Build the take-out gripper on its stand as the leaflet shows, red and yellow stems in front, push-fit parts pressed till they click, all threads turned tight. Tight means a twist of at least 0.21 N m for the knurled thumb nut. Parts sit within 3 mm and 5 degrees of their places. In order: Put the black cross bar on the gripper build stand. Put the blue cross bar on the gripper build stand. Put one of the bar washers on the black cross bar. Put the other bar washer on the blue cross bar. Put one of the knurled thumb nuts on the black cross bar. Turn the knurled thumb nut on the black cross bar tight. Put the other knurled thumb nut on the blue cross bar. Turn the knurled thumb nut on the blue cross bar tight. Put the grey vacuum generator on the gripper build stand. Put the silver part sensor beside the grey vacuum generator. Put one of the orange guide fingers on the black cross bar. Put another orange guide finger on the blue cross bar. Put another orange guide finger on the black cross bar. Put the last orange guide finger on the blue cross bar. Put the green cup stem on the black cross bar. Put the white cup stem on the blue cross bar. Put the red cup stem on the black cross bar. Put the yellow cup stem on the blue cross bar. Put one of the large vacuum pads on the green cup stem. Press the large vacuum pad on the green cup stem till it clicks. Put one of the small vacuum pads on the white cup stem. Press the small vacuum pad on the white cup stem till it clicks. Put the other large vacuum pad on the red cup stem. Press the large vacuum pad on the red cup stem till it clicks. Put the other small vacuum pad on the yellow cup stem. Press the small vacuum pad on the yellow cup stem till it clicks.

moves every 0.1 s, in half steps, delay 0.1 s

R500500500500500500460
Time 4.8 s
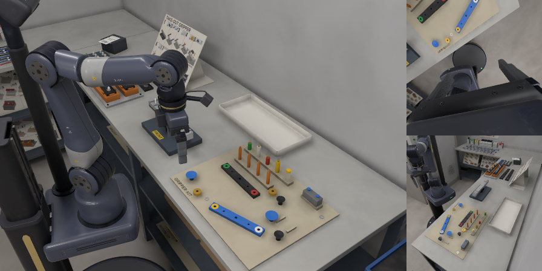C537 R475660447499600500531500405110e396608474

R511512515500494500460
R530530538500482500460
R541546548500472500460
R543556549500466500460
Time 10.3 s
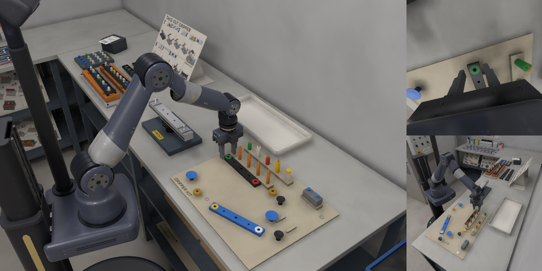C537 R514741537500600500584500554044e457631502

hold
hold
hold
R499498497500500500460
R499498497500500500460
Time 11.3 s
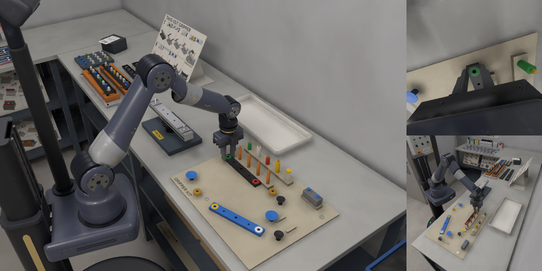C537 R514742537500600500584500554030e458632503

R484498487
R476498484
R471498482
R476498484
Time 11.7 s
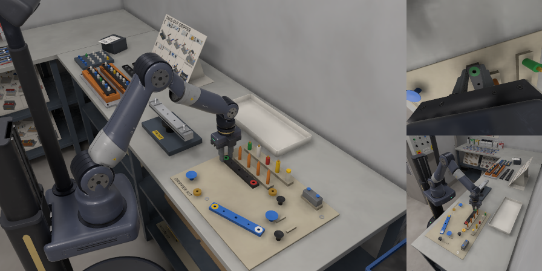C537 R511742535500600500584500554030e456630502

R487498490
hold
hold
R501498498500500500515
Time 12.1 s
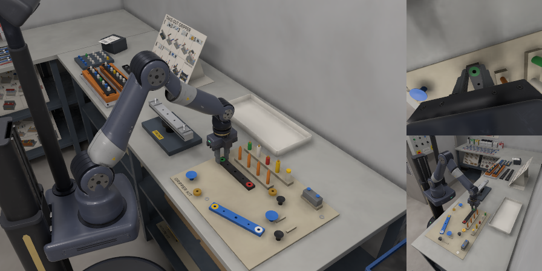C537 R508742533500600500584500554030e455628501

hold
hold
hold
R500498496
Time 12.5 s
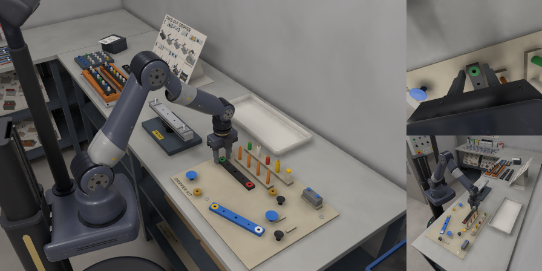C537 R508742533500600500584500554045e455628501

R511498478
R526500456
R539500440
R543498433
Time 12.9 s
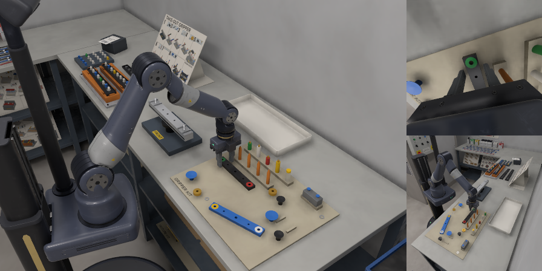C537 R512742527500600500584500554045e456628498

R537498437
R527500453501498498500
R514498475
R503498493500500500500
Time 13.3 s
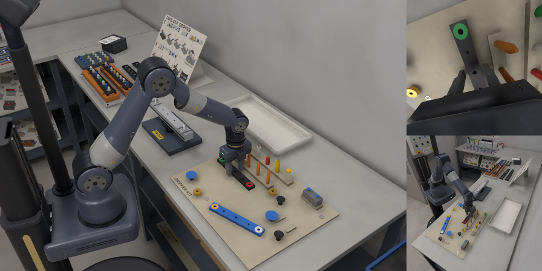C537 R520743515500600500584500555045e460629492

hold
hold
R498498499500500500460
R498498499500500500460
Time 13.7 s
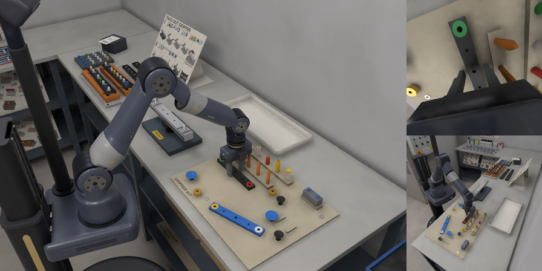C537 R520742515500600500584500555044e461629492

R500498500500500500461
hold
hold
hold
R499488497
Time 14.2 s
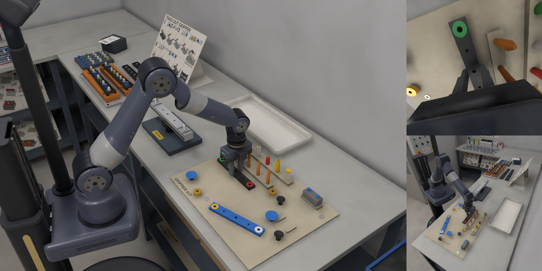C537 R520742515499600500584500555030e461630492

R499470497
R498446499
R495430502
R490414509500504500500
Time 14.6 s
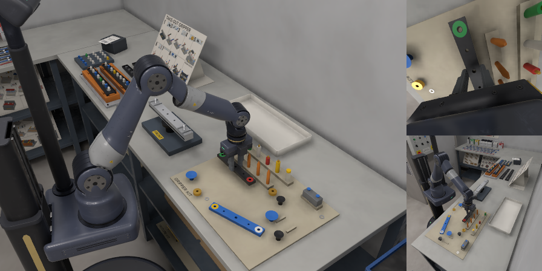C537 R520734515499600500584500555030e458627491

R482406519500514500500
R470408533500522500500
R456418547500526500500
R446436561500530500500
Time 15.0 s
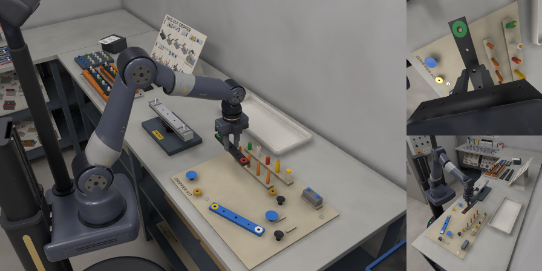C537 R515715521500600500590500544030e448620490

R439454568502534501500
R433472573502536501500
R432486574501536503500
R435494573499536502500
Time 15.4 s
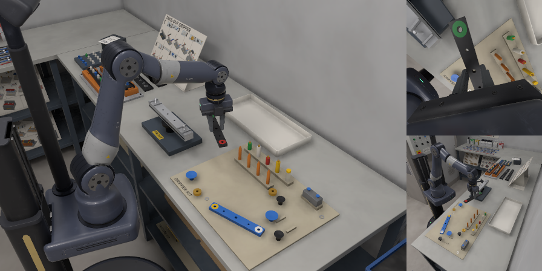C537 R501706537500600500598500519030e438616492

R436498570500536500500
R437498568502536501500
R439496568502536501500
R440496567502536501500
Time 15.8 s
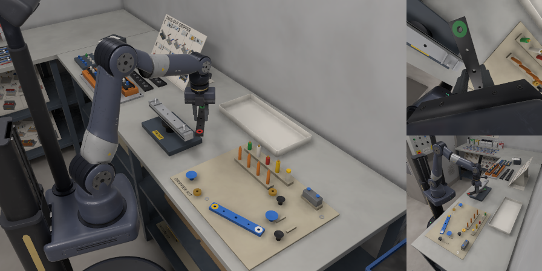C537 R487706553500600500600500491030e433616497

R440498565502536501500
R440498565502536501500
R440496567499536502500
R437496568499536502500
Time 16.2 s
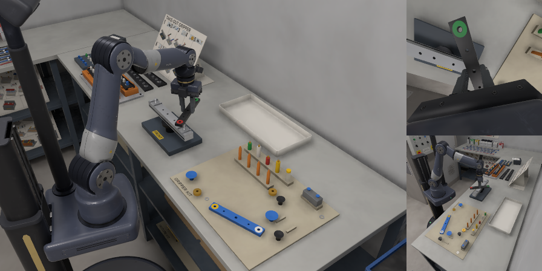C537 R474706568500600500593500464030e429617503

R439498568502536501500
R436496571502536501500
R433496573502536501500
R430498576502536501500
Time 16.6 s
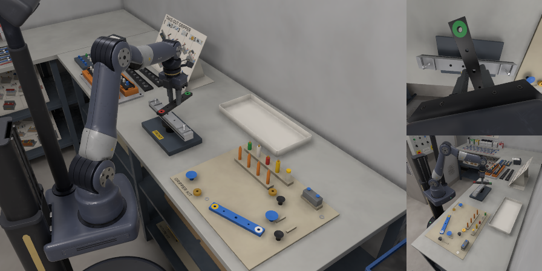C537 R460706584500600500580500440030e426620511

R430500576500534500500
R432500576500532500500
R435502573502528501500
R444508560502520501500
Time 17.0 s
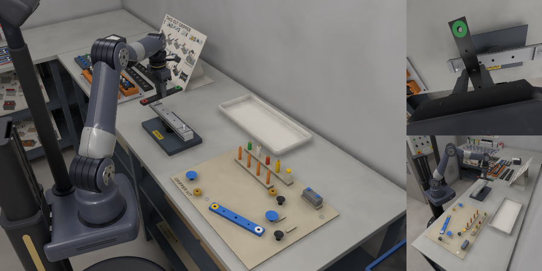C537 R445706601501600499562499421030e422625522

R457514543502514501500
R475512525502508501500
R493504508
R498498499
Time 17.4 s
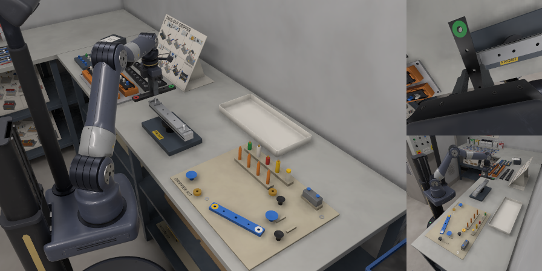C537 R437709610500600500554500416030e419630529

hold
R499498497
R501500498
R501504496
R502508494
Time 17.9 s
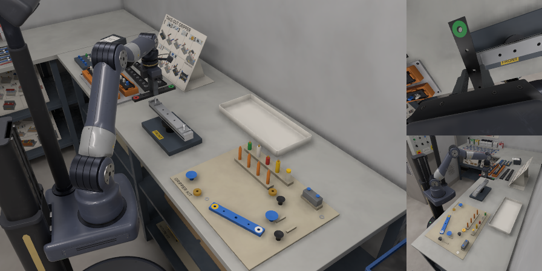C537 R437709610500600500554500416030e419630530

R502508494498500499500
R502508494
R502508494
R501508496501500498500
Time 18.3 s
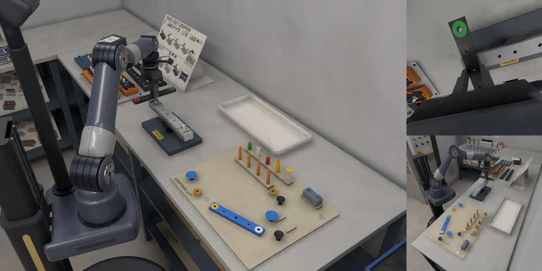C537 R438712609501600499554499416030e419631530

R499508497
R499508497
R501508498
R501508498
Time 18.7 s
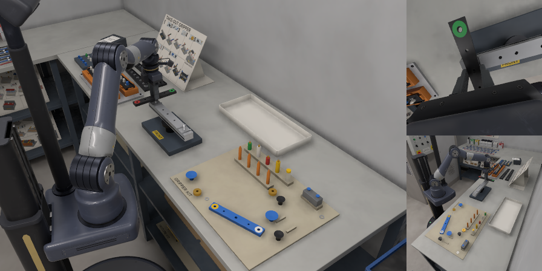C537 R438714609501600499554499416030e419631530

R499508497
R499508497
R499508497
R499510497
